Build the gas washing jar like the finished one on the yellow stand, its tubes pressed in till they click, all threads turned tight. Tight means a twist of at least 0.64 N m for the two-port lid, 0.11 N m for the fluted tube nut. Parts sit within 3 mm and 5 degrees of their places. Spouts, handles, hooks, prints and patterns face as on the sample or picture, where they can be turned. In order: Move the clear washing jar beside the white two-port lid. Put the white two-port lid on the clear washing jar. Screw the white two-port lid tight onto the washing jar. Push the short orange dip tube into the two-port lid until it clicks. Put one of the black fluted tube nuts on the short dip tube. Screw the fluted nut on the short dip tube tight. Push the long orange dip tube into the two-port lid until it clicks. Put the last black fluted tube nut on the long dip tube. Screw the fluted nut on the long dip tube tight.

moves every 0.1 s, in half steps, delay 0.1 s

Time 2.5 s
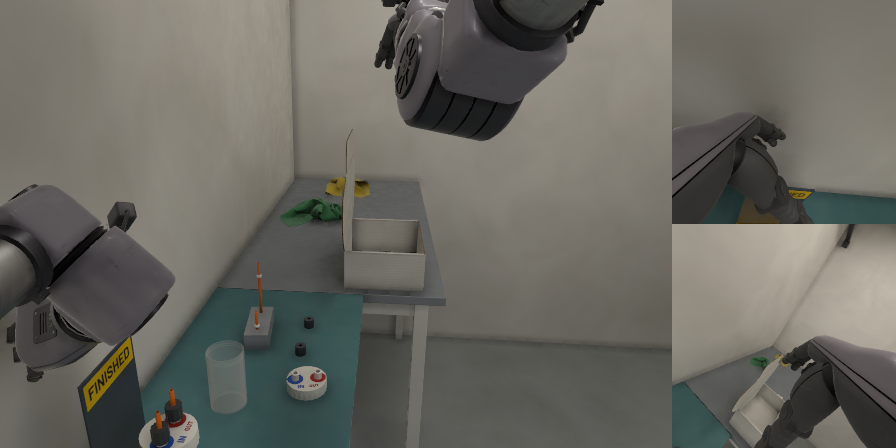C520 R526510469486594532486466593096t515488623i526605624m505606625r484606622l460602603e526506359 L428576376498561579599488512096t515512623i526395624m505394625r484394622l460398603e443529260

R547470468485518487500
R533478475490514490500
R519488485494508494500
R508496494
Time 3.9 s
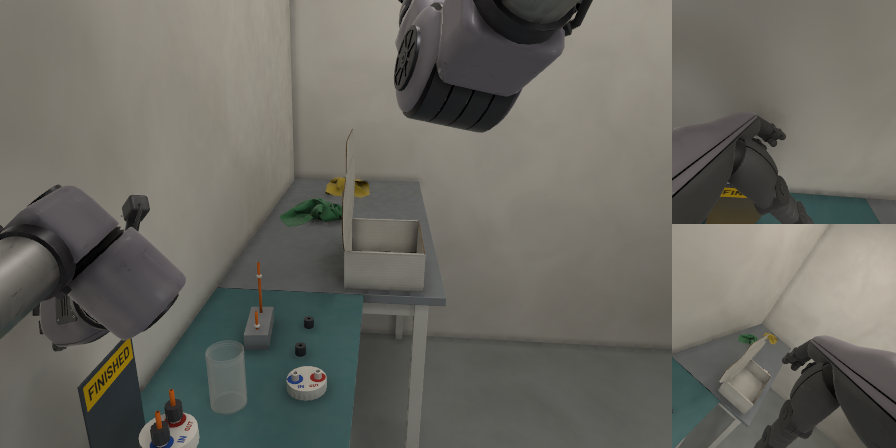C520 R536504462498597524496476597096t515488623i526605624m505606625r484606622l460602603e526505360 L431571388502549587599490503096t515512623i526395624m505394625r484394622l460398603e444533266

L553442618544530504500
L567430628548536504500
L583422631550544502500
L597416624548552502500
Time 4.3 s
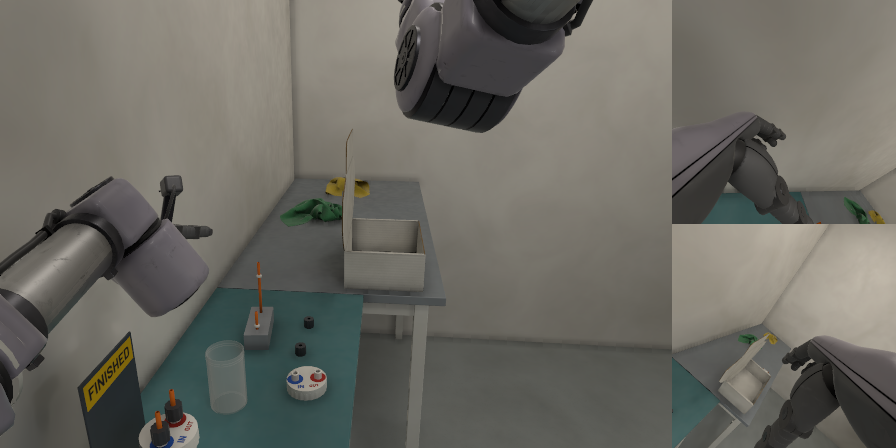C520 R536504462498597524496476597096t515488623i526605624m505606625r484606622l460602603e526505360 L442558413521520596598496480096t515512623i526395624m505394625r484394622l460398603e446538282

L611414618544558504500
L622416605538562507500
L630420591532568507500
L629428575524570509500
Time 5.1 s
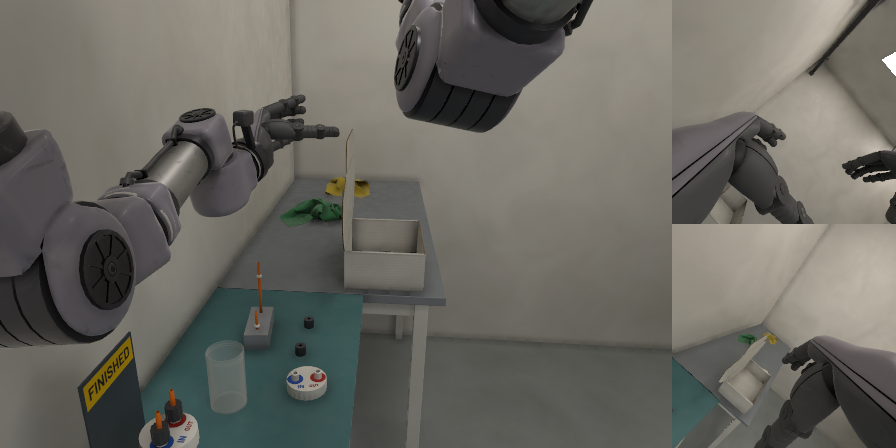C520 R536504462498597524496476597096t515488623i526605624m505606625r484606622l460602603e526505360 L494525450591490540542526413096t515512623i526395624m505394625r484394622l460398603e450536329

L579476517489558526500
L558482512485552529500
L544484506481546529500
L530488503479538527500
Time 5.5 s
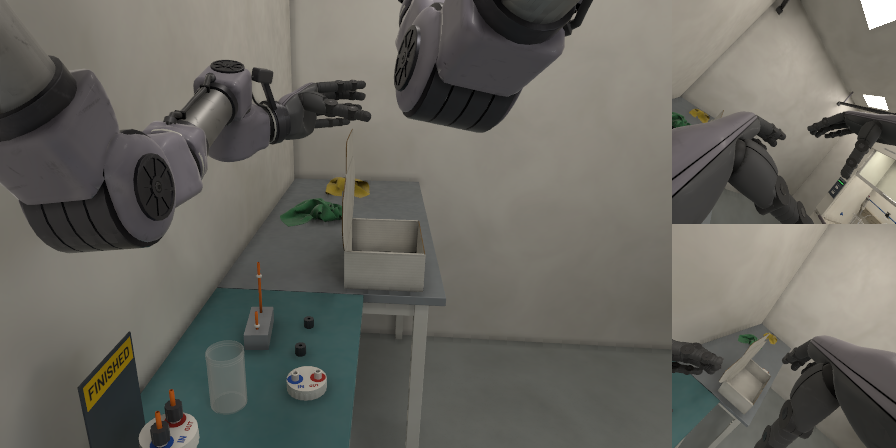C520 R536504462498597524496476597096t515488623i526605624m505606625r484606622l460602603e526505360 L511520453600508500498523403096t515512623i526395624m505394625r484394622l460398603e453527348

L520492499481530525500
L512492498485524523500
L506492498489518518500
L502494498490512512500
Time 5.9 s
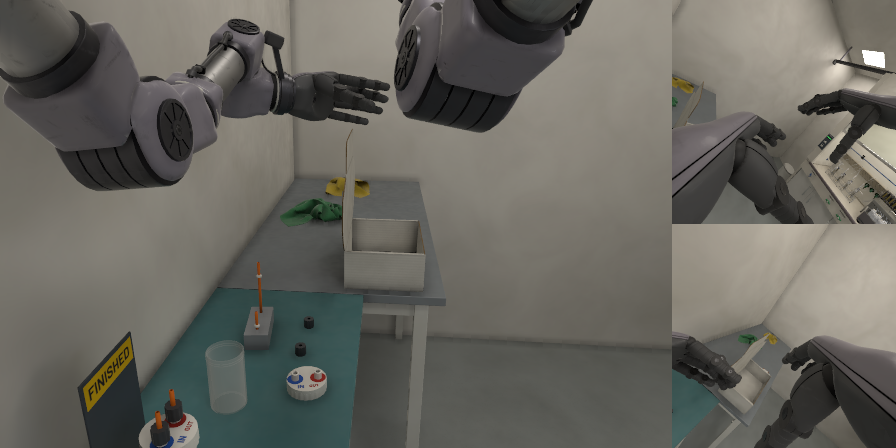C520 R536504462498597524496476597096t515488623i526605624m505606625r484606622l460602603e526505360 L515519452594523474472507404096t515512623i526395624m505394625r484394622l460398603e454518360

L500498500494506508500
L500500500498502504500
hold
hold
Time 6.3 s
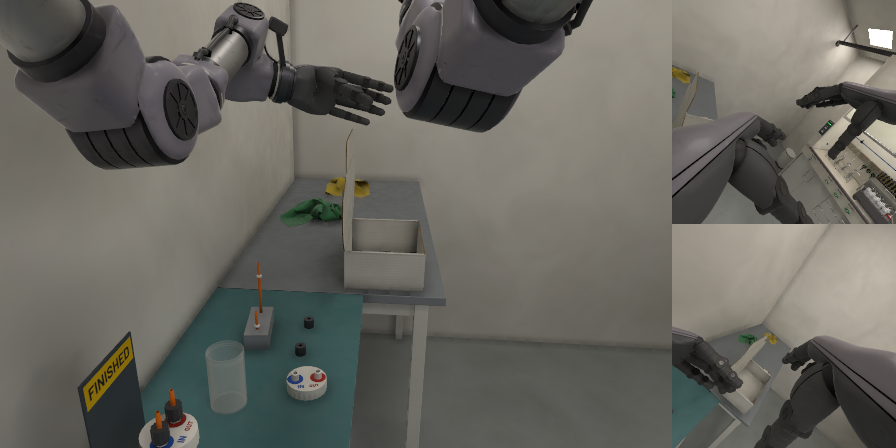C520 R536504462498597524496476597096t515488623i526605624m505606625r484606622l460602603e526505360 L516518451591528468467500406096t515512623i526395624m505394625r484394622l460398603e454515363

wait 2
Rr501494501l500499500
Rr503467498l504482506
Rr505439474l510452499
Rr504446453l512439473
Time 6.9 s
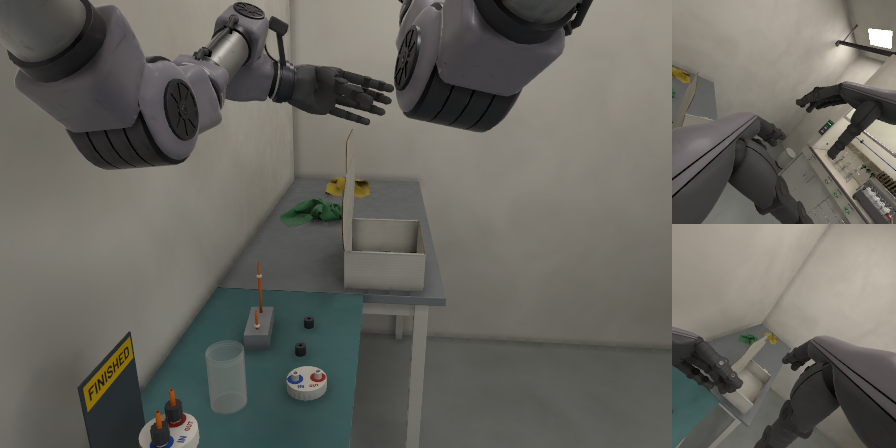C520 R536504462498597524496476597096t515488623i526605624m505606625r486583622l463590608e526505360 L516518451591528468467500406096t515512623i526395624m505394625r484394622l460398603e454515363

Rr502472451l508459454
Rr500494471l502485460
hold
Rr500500496l500500494
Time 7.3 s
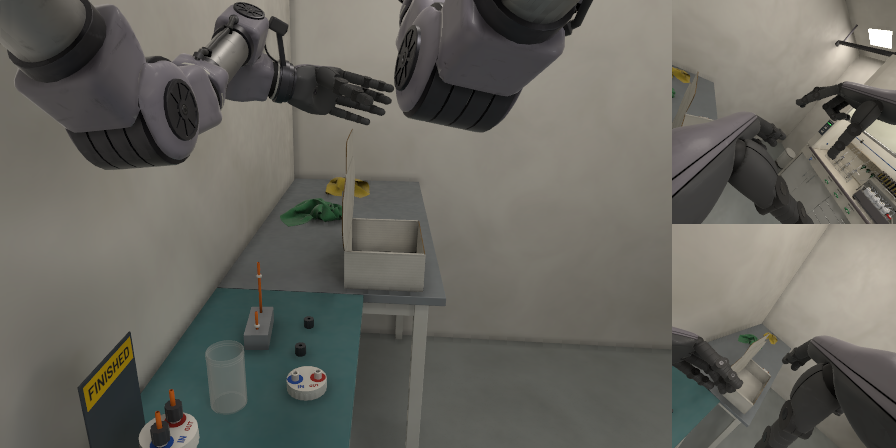C520 R536504462498597524496476597096t515488623i526605624m505606625r489540569l473537563e526505360 L516518451591528468467500406096t515512623i526395624m505394625r484394622l460398603e454515363

B500499501
B500496504
B500492509
B500487515
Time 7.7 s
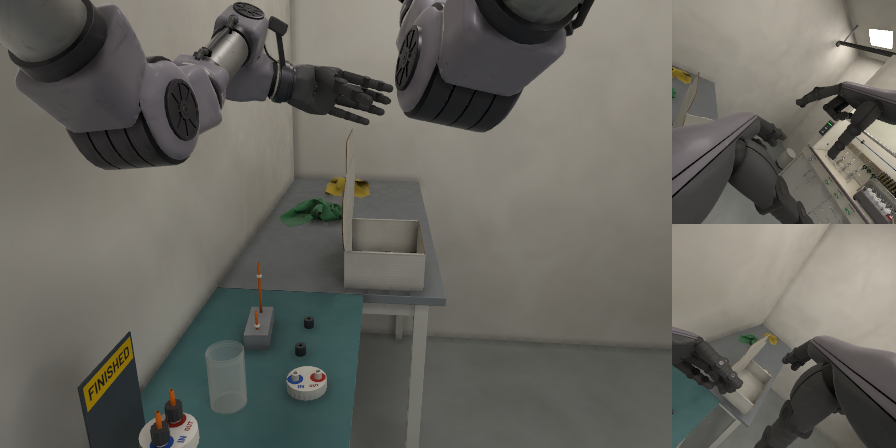C520 R536504462498597524495476597096t515488623i526605624m505606625r489540566l473537560e526505360 L515518451591528469467500405096t515512623i526395624m505394625r484394622l460398603e455515362

B500481521
B499476526
B499472530
B500467535
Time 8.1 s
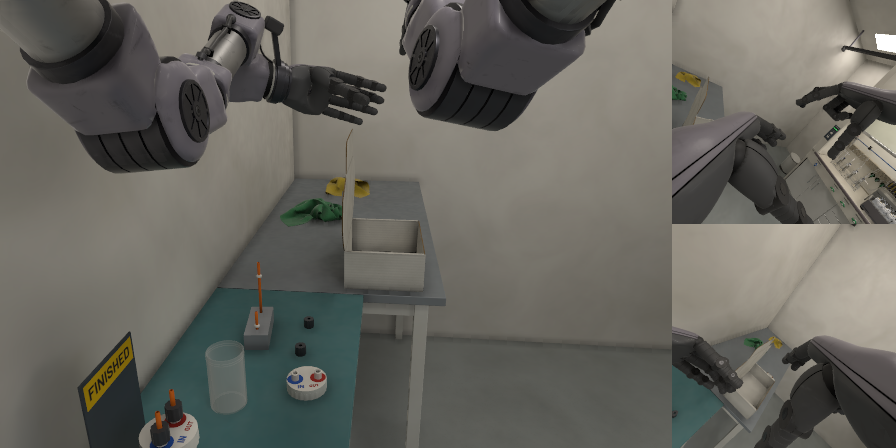C520 R533504464497597524489476596096t515488623i526605624m505606625r489540566l473537560e529505361 L513518452593528475474500404096t515512623i526395624m505394625r484394622l460398603e458515359

B501462541
B500459545
B500455550
B501451554
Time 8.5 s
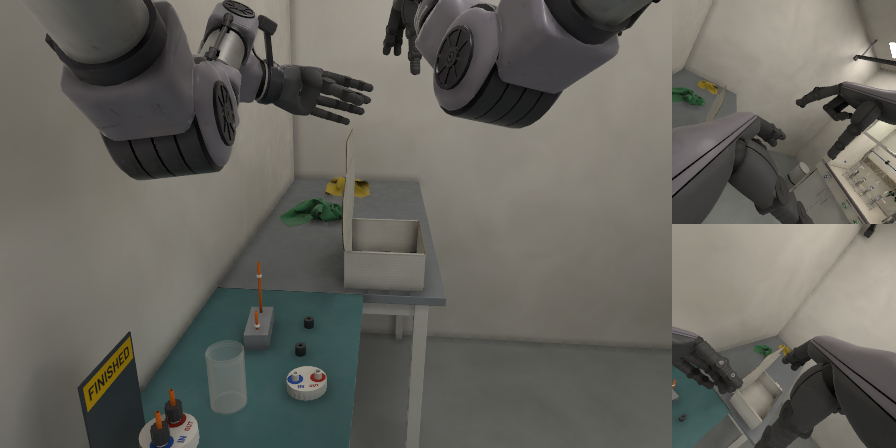C520 R526504467493597523475476594096t515488623i526605624m505606625r489540566l473537560e538505365 L508518452595528488488500401096t515512623i526395624m505394625r484394622l460398603e467515353

B501446558
B501444561
B502440566
B502437570
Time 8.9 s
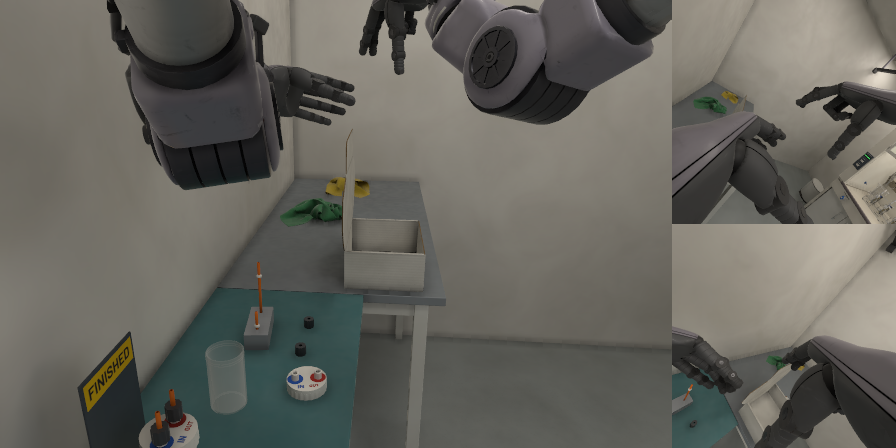C520 R518504469490597522461476589096t515488623i526605624m505606625r489540566l473537560e544505370 L503518452596528503503500400096t515512623i526395624m505394625r484394622l460398603e476515348

B502435571
B502432574
B503430575
B503428579
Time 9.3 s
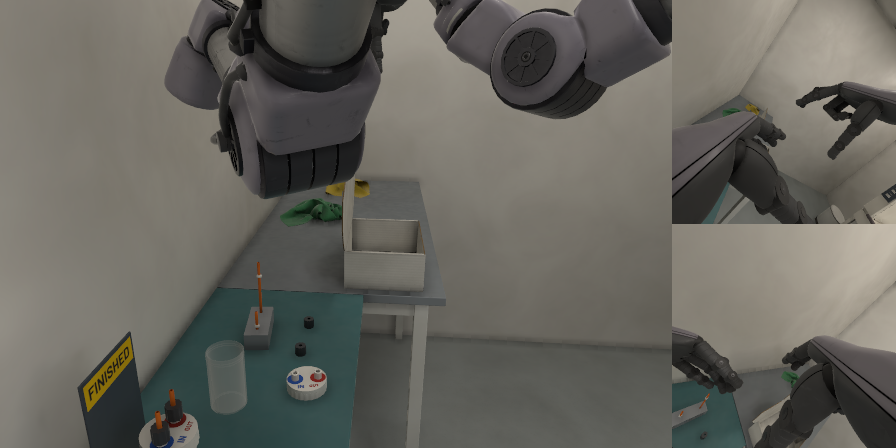C520 R507504471485597519443476578096t515488623i526605624m505606625r489540566l473537560e553505379 L495518450593528524525500403096t515512623i526395624m505394625r484394622l460398603e491515343

B503428580
B503427581
B503423584
B503424582
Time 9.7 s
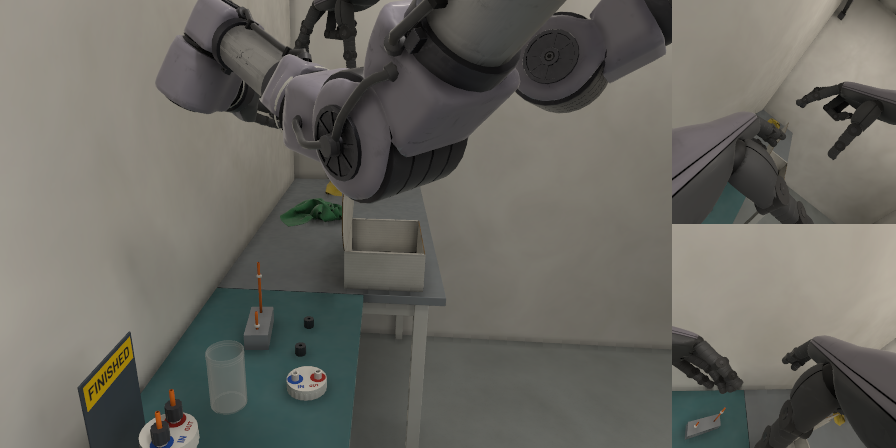C520 R494504469481597515426476563096t515488623i526605624m505606625r489540566l473537560e561505391 L488518447585528545547500412096t515512623i526395624m505394625r484394622l460398603e509515342

B503422585
B503422585
B503423585
B504424583
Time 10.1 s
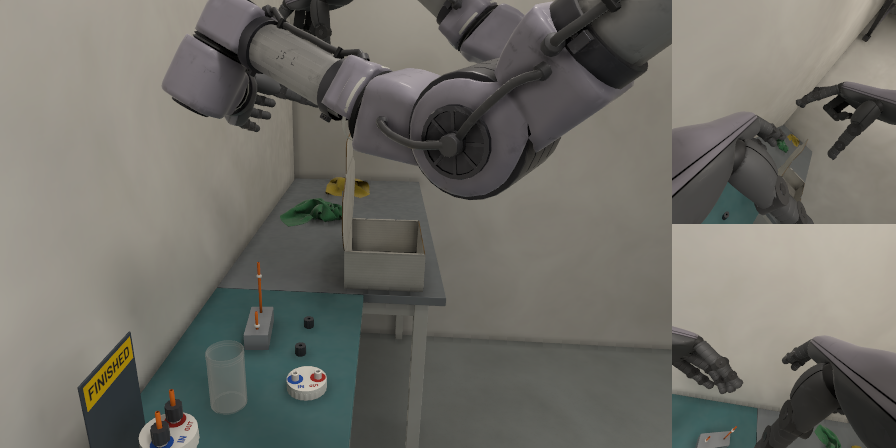C520 R482504464478597510413476542096t515488623i526605624m505606625r489540566l473537560e566505405 L482518441571528565567500426096t515512623i526395624m505394625r484394622l460398603e528515345

B504426580
B503427580
B503428580
B502430577
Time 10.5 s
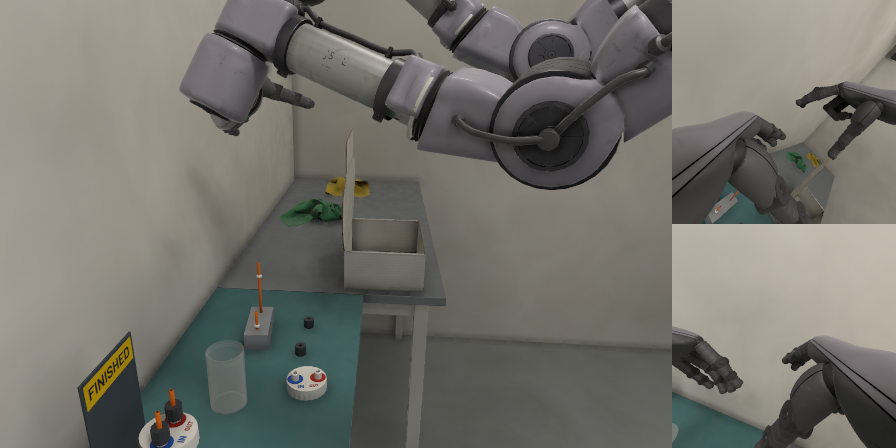C520 R471504457476597505405476520096t515488623i526605624m505606625r489540566l473537560e567505420 L477518435553528580583500444096t515512623i526395624m505394625r484394622l460398603e545515352

B502431575
B502435571
B502438569
B502441565
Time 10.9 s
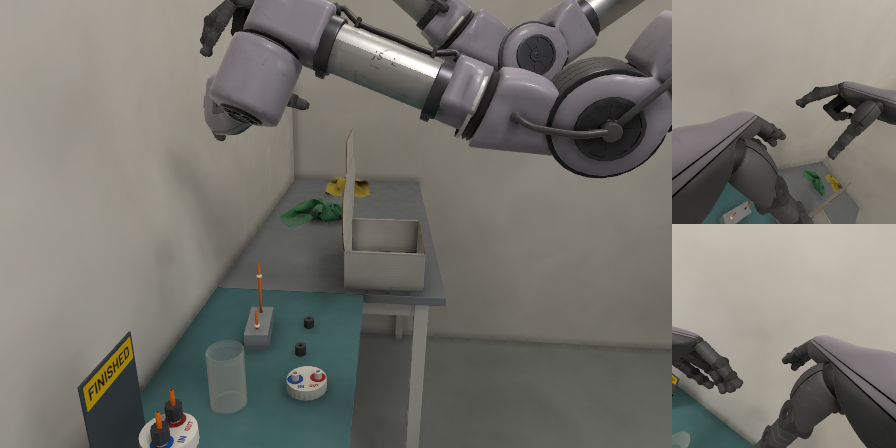C520 R463504448476597499403476496096t515488623i526605624m505606625r489540566l473537560e564505436 L473518427533528590594500466096t515512623i526395624m505394625r484394622l460398603e561515365

B501442563
B501446558
B501451554
B501454551
